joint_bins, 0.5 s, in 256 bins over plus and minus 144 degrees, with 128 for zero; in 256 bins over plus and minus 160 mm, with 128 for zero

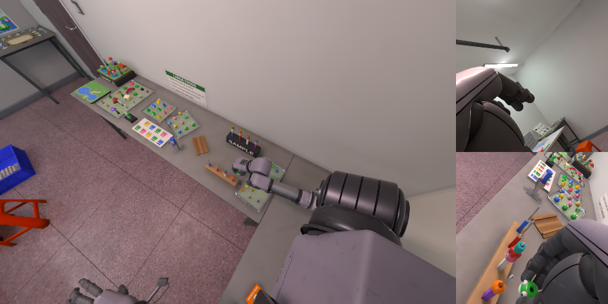R joints -29 21 117 8 -50 18, 327 -362 179, 0 0 -100, 100 -8 0, 16, tips 15 32 124, 22 62 125, 5 63 125, -12 42 56, -28 40 51. L joints -26 8 136 136 31 -134, 443 257 384, 75 26 -61, -59 -17 -79, 96, tips 15 12 123, 26 -105 124, 5 -106 125, -16 -106 122, -40 -102 103. Torso joints 666. Base. Camera 197 -56 983, 28 -42 -87, -83 -55 0

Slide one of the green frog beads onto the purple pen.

131 124 128 123 125 130 2 128 128 128 128 128 128 128 128 128 128 128 128 128 128 128 128 128 128 128 128 128 255 128 128 128 128 128 128 128 128 128 128 128 128 128 128 128 128 128 128 128
